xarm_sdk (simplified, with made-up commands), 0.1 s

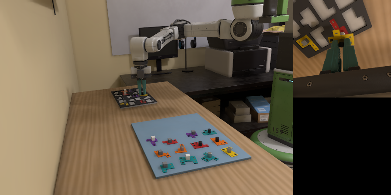R 769 -214 69, 0 1 -100, -88 47 0, 11. Base. Camera 1226 793 404, -41 -86 -32, -89 45 -6
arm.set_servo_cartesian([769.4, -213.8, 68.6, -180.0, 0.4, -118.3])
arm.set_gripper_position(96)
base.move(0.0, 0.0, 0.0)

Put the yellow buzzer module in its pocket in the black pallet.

arm.set_servo_cartesian([782.0, -266.6, 68.7, -180.0, 0.1, -132.7])
arm.set_gripper_position(65)
